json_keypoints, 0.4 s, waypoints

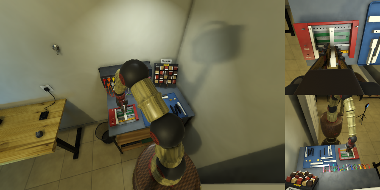R 580 -5 104, -1 -1 -100, -32 -95 1, 14. Base. Camera 43 149 963, 54 -36 -76, -55 -84 0
{"arm": {"points": [580.2, -3.2, 224.3, 585.0, 11.5, 104.1, 574.1, -21.0, 104.5]}, "base": [0.0, 0.0, 0.000]}

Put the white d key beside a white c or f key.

{"arm": {"points": [610.2, 52.1, 202.3, 614.5, 66.4, 82.3, 604.9, 37.6, 82.3]}, "base": [-0.3, -0.7, 0.000]}
